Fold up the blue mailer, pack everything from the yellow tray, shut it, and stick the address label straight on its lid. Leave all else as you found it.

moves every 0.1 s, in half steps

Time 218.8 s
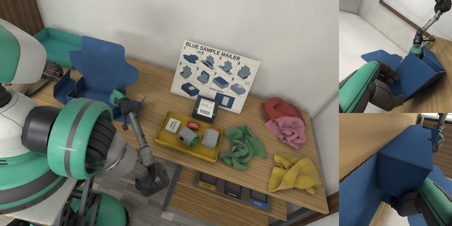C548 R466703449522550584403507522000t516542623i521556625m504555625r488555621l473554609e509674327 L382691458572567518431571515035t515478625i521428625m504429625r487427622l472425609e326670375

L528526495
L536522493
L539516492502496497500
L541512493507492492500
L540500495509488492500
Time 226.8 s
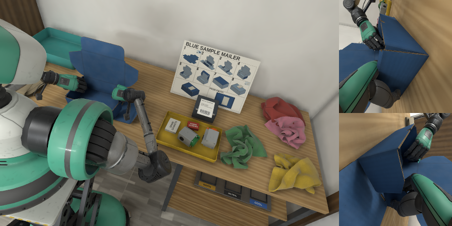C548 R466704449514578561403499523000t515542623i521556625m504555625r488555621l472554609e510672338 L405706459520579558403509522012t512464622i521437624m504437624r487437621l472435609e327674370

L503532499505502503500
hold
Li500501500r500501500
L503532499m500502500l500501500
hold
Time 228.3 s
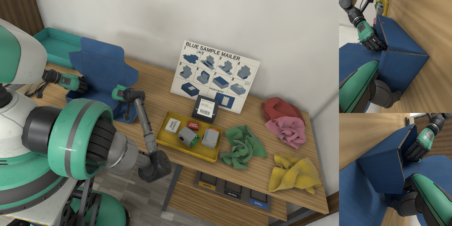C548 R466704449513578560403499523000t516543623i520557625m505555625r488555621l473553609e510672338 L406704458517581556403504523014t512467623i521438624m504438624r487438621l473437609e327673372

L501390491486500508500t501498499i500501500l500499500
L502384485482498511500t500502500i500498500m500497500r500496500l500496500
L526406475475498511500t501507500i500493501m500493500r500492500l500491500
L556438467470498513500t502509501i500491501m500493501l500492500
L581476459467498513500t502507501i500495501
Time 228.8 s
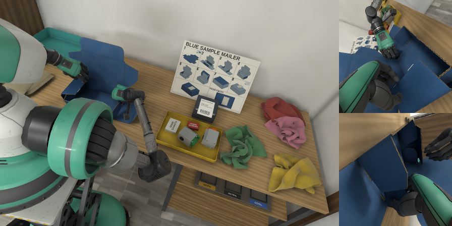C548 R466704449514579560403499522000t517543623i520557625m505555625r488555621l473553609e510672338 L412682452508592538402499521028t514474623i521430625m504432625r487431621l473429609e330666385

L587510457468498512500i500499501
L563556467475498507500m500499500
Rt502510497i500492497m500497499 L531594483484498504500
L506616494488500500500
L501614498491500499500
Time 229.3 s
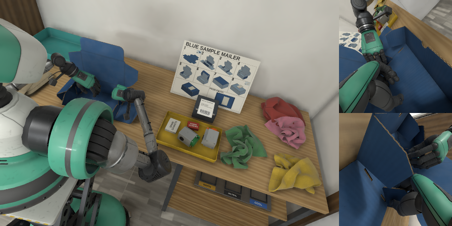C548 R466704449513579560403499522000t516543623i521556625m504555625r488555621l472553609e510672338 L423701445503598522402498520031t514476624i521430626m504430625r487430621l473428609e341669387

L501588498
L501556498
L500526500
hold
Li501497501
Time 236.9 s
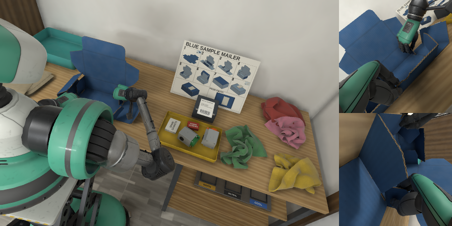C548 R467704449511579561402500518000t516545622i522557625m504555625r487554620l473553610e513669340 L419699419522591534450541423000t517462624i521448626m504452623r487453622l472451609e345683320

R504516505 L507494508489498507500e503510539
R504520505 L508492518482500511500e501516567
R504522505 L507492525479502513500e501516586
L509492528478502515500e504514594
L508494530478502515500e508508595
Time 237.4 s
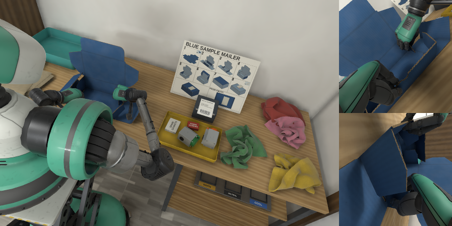C548 R467705449511578561402500518000t516545622i522557625m504555625r487553620l473552609e512669340 L420697423513597520448524418000t517462624i521448626m503453622r487453622l472451609e345686335

L508496530480500514500e514504584
L507498527481502512500e514500577
L508500523484502512500e511496566
L508502518488502509500e507492552
L505502512493500505500t500466482m502507496e504494530
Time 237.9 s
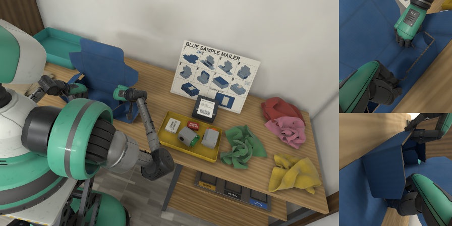C548 R467705450511578561402500519000t516545622i522557625m504555625r487553620l473552609e512670340 L420697428504600507446508416000t517462624i521449626m503453622r487453622l472451609e348685353

hold
L502504504
hold
hold
R503518502508508493500t501524487i498479490m500492496l501499499 L505504507t498470486i497522490m500505497
R502520501522514490500t500521490i498481492m500493497r501498500 L505504512t498473488i497520491
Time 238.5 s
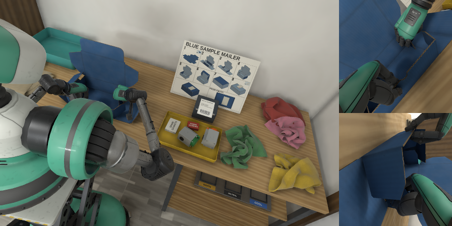C548 R467705450513576563402501520000t516545622i520557625m504555625r487553620l473552609e512670339 L421697428504600506446507416000t517462624i522449626m505453623r487453622l472451609e348685355

R501518498531510486500t500519491m500494497 Lt497475489i498519492m499504498
R504516498534504485500t500518492 Lt497475489i497518492m499503498
R504518498538500482500t499518492i496485493m501496498l500501500 Lt497476490
R504518498535498483500i495487494 L502504504t497477491i499517493
R503514499523498488500t499519492 Li498516493
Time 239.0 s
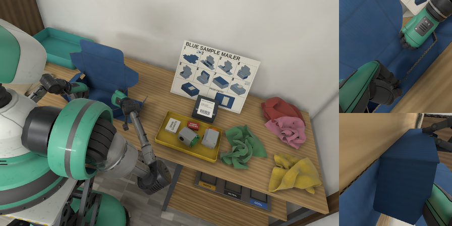C548 R467706449524552582403506524000t515542623i523555625m504554625r488553621l473553609e510673328 L421697429504600506446507416000t516464624i521449626m504453623r487453622l472451609e349685355

Rm500497498l499500500 Lt497478491
hold
Rt501519492 Li501514494
Rm500497499
Rt502522491i498486494 Lt499474489i501515493m501503498
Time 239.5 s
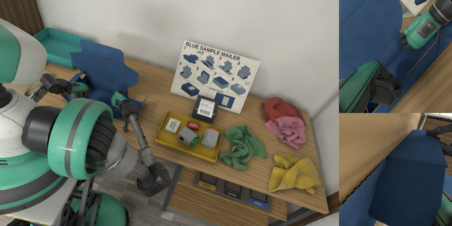C548 R467706449524548584403507524000t515542623i522555625m504554624r488553621l472553609e510673327 L421697429504600506446507416000t514464624i520450625m504454622r487453622l472451609e349685355

Rt504531483i498481490m501493497r500497498l500499500 L499506502t501464482i499521490m501506496
R502508504498500499500t505532482i498480490 L499510502t502463481i499522489
R502502508487500502500t505533482i499479490m501492496r500496498 L499514502t502463481
R505492512475500507500t505532482m500492496r501497499l501499500 L502518501m499506497
R505486515466500511500e506490545 L502518504
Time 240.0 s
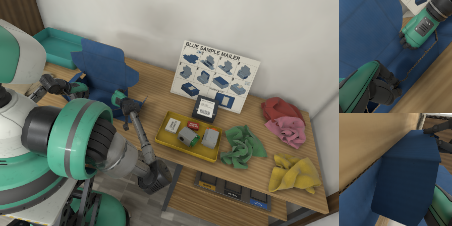C548 R468705450523556580403507524000t515543623i521555625m504554625r488553620l472552609e511672330 L421697429504600506446508416000t516463624i521450626m505453622r487453622l472451609e348685355

R504486516464500511500 L503518506
R503486518464500511500 L504518509t505462480i497523488m500505498
R503486518463500509500 L505518512
R505488519463500509500 L505518512
R505490519465498510500 L506518510
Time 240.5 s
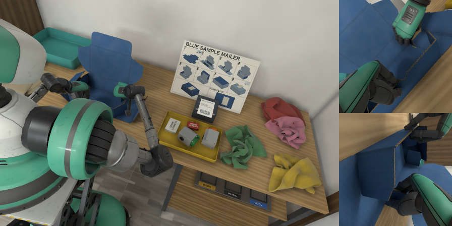C548 R469702453518580558403506522000t515543623i522555625m504554625r489553620l473552609e511669344 L421697431504600506446508416000t516463624i521449626m503454623r487453622l472451609e349685356

R505492519464498511500 L505518507
R505494519465500510500t503526487i498482492m501494497l499500500
R503496515475500507500t501511496i499493497m500498499r500499500
Rt500499500i501500500m500501500r500501500l500501500
Rt500499500i501501500m500501500r500502500l501502500
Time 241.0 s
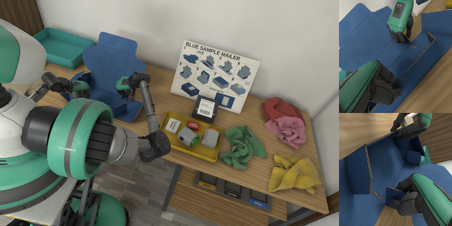C548 R469701455512592537402504521000t515542624i521556625m504555625r489553621l472552609e509665356 L422697432504600506446507416000t516462624i521449626m503453623r487453622l472451609e350685357

Rt500499500i500502500m500502500r500503500l501502500
Rt500499500i500502500m500503500r500503500l500503500
Rt500495500i500505500m500505500r500505500l500506500
Rt500489500i500507500m500508500r500509501l499512500
Rt500491500i500505500r499508501
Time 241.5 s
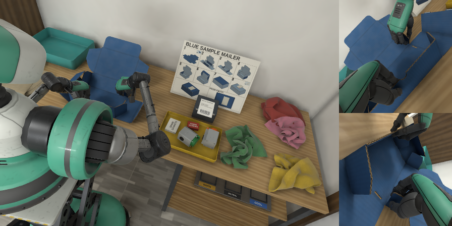C548 R469701455512592538402504521011t515535624i522562625m504561625r488560621l473560609e509665355 L422697432504600506446507416000t516462624i521449626m503453623r487453622l472451609e350685357

Rl500507500
R502498501t500497500i499501500r499502500l500503500
R499468490498504503500m500501501r500501500l500502500
R497432477494508506500t500499501
R498412467492508507500
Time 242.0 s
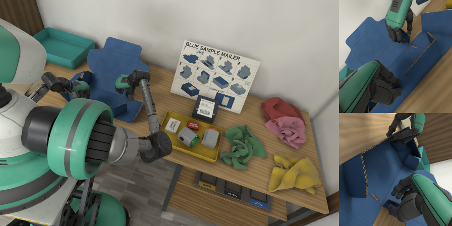C548 R468694452511593536403502523022t515529624i521565625m504565626r488565621l473568609e510665355 L422697432504600506446507416000t516462624i521449626m503453623r487453622l472451609e350685357

R502414460487508506500t500501500i500498500m500497500r500498500l500498500
R513440445479506509500t500503499m500498499r500496500l500495500
R529466429472504509500t501513496i500494498m500496498r500494500l500493500
R541490420466500511500t500504500i500496500m500495500r500497500l500497500
R543498421465500510500i500497500r500495500l500495500
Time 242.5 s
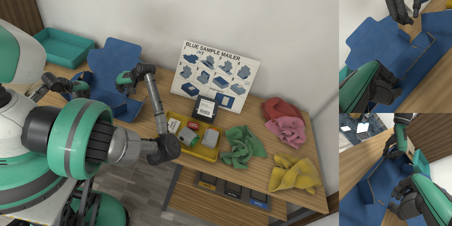C548 R472680436505598519404500528008t516537622i521560624m504561625r488560621l473562609e518660349 L422697432504600506446507416000t516462624i521449626m503453623r487453622l472451609e350685357

R530502448475500507500t499498502i500498501m500496501l500497500
R513502477t500502501i500496500m500497500
Ri500498500m500499500
Rt501513496i500494498m500495498
R502504504t500502500i500499500m500499500
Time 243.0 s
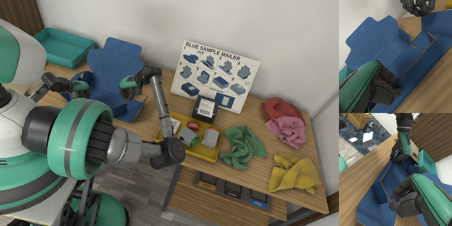C548 R476680429502600509404500528002t515539624i521556625m504556625r488556621l473559609e521659346 L422697432504600506446507416000t516462624i521449626m503453623r487453622l472451609e350685357

Rt500505498i500498499m500498499
Rt500496502i500501501m500502501
R504504505
Rt500496501
R504504505
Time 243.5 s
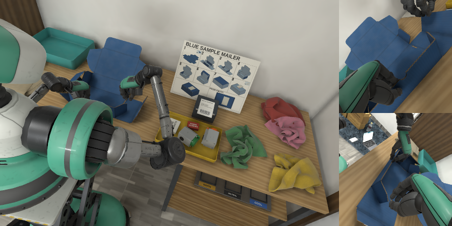C548 R476681429502600509404500528003t515538624i521556625m504556625r488556621l473559609e520659346 L422697432504600506446507416000t516462624i521449626m503453623r487453622l472451609e350685357

hold
hold
R501504498
R499518474495500501500
R499536449492500502500
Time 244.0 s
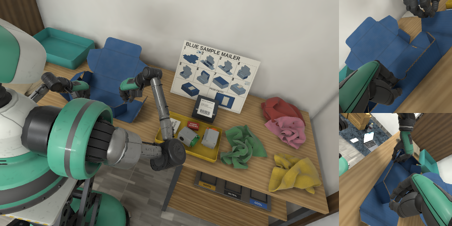C548 R476683425502600506404500528003t515537624i521556625m504556625r488556621l473559609e521660344 L422697432504600506446507416000t516462624i521449626m503453623r487453622l472451609e350685357

R500550440492500502500
R501556450495500501500
R500562472
R499562497497500501500
R491544536
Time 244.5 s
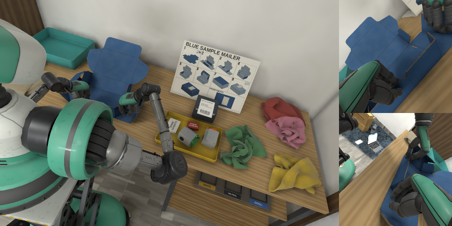C548 R475698417501600503404500528004t515537624i521556625m504556625r488556621l473559609e522662333 L422697432504600506446507416000t516462624i521449626m503453623r487453622l472451609e350685357

R483520566
R470502573
R459500560
R454500540
R457500526
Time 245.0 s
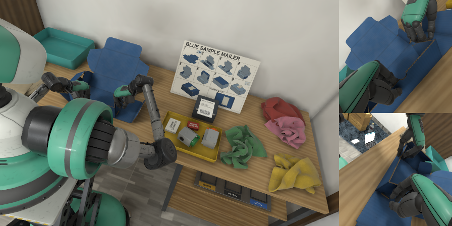C548 R467699431501600503404500528003t515537624i521556625m504556625r488556621l473559609e514665348 L422697432504600506446507416000t517462624i521449626m503453623r487453622l472451609e350685357

R460500514
R459500504
R462500494
R469502489
R477502487
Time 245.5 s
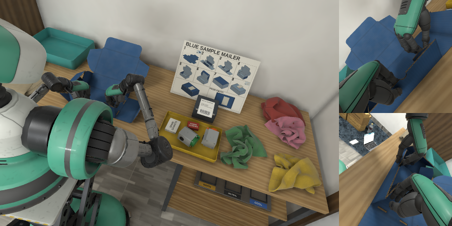C548 R457699431501600503404500528003t515537624i521555625m504556625r488556621l473559609e511667350 L422697432504600506446508416000t517462624i521449626m503453623r487453622l472451609e350685357

R485502489i501501500
R492500493
R502494501t500499500i501503500m500502500r500502500l500501500
R524466518502500501500i500504500
R545434535505500499500t500497500i500505500m500503500r500503500l500503500
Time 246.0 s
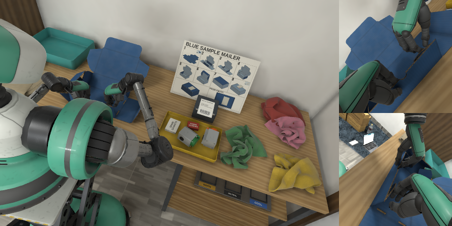C548 R458694431501600504404500528006t515537624i521558625m504558625r488558621l473560609e511667350 L422697432504600506446508416000t517462624i521449626m503453623r487453622l472451609e350685357

R546426549514500496500t500492500i500510500m500507500r500508500l500508500
R533442558520500493500t500497500i500503500m500503500r500503500l500503500e499482530
R530466577523500492500t500493500i500505500m500506500r500506500l500506500
R531486594523500492500t500497500i499501500m500503500r500503500l500503500
R534512605519500495500t500492500i500507500m500508500r500508500l500508500
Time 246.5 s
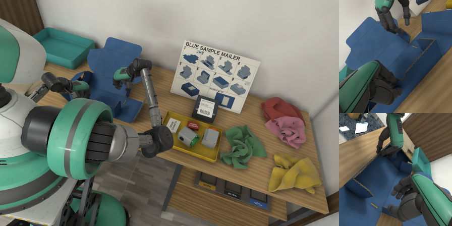C548 R468683450506598521404500528022t515529624i521566625m504565625r488566621l473568609e511661359 L422697432504600506446508416000t517462624i521449626m503453623r487453622l472451609e350685357

R534526602514500496500t500493500m500507500l500507500
R524524567508500498500m500505500r500505500
R509512528i500502500
hold
hold
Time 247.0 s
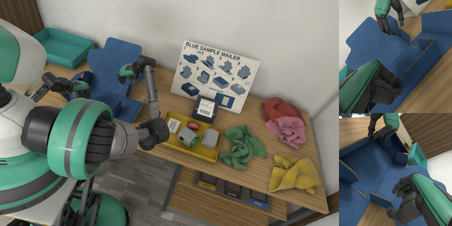C548 R471686461508596526404500528034t515522624i521571625m504571625r488572622l473574609e506659366 L422697432504600506446508416000t517462624i521449626m503453623r487453622l472451609e350685357

hold
hold
hold
R501500503
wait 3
R503530502t500505500i500496500m500495500r500495500l500495500
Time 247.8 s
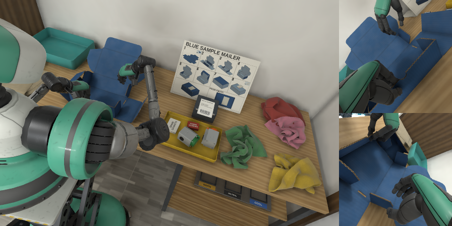C548 R471686461508596526404500528034t515522624i521571625m504571625r488572622l473574609e507659366 L422697432504600506446508416000t517462624i521449626m503453623r487453622l472451609e350685357

R503558502t500508500i500493500m500492500r500492500l500492500
R503568502t500508500i500492500m500496500r500493500l500492500
R502552504t500506499i500498500m500499499r500495500
R501532503502502501500t500500501i500499500m500497500r500498500
Rt500501500i500498500m500498500r500497500l500497500
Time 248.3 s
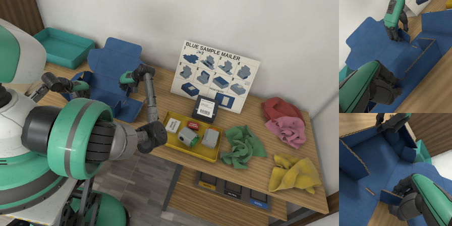C548 R472699461508596526404500528019t515531624i521565625m504565625r488563622l473565609e505662364 L422697432504600506446507416000t517462624i521449626m503453623r487453622l472451609e350685357

Rt501507498i499495499m500498499
Rt500502500i500499500m500498500
Rt500503500i500497500m500496500r500495500l500495500
hold
Rt500503500i500496500m500495500r500495500l500495500
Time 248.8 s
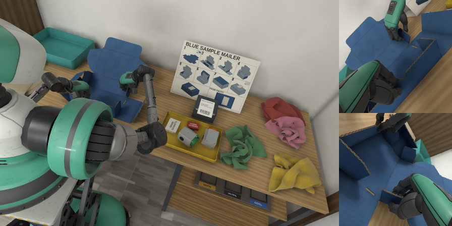C548 R472699461508596527404500528010t515535624i521560625m504560625r488558622l473559609e505663363 L422697432504600506446508416000t517462624i521449626m503453623r487453622l472451609e350685357

Rt500503500i500496500m500496500r500495500l500495500
Rt500503500i500496500m500495500r500495500l500495500
Rt500504500i500496500m500495500r500496500
Rt500499500i500496500m500495500r500499500
R502502501i500496500m500496500
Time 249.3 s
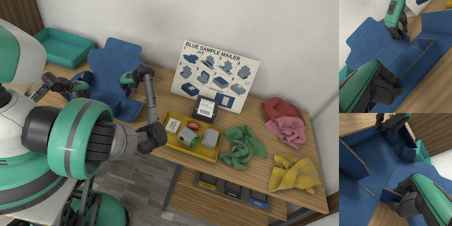C548 R472699461508596527404500528002t515537625i521554625m504553625r487553622l473553609e505662363 L422697432504600506446508416000t517462624i521449626m503453623r487453622l472451609e350685357

R499504497508500498500t500505499i500499500m500499500r500498499l500497500
R498504492515500495500t501515496i499496498m500499499
R497506489519500495500t502523491i499492496m501496497r500497499
R497506489521500496500t503522490i499490495m501494496r501496498
R495508485527500493500t503521491i499489495m501493496r501495498
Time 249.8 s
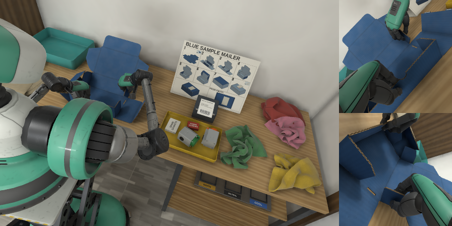C548 R471699460511592539404500528000t515540624i520553625m504553625r487553622l473551609e507665357 L422697432504600506446507416000t517462624i521449626m503453623r487453622l472451609e350685357

R493508480534500489500t503520492
R492510477538502490500
R493512480538502490500m500493497
R496510484533500491500
R496510486525500493500
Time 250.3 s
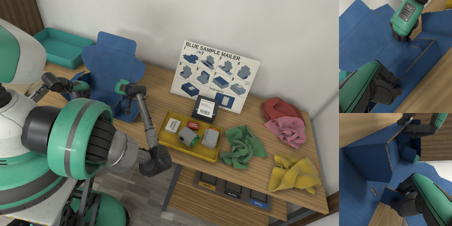C548 R469700456519574564404500528000t514540624i519553625m504553625r487552622l473550609e510670342 L422697432504600506446508416000t517462624i521449626m503453623r487453622l472451609e350685357

R496510491522500494500
R496510491519502495500
R495512488
R495514485504500500500
R493518484
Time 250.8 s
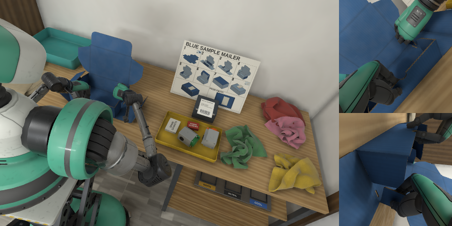C548 R468701453522564573404500528000t514540624i519553625m504553625r487552622l473550609e510672334 L422697432504600506446508416000t517462624i521449626m503453623r487453622l472451609e350685357

R493522484
R495522488
R499522495t506521491l500499500
R499524497
R501526498
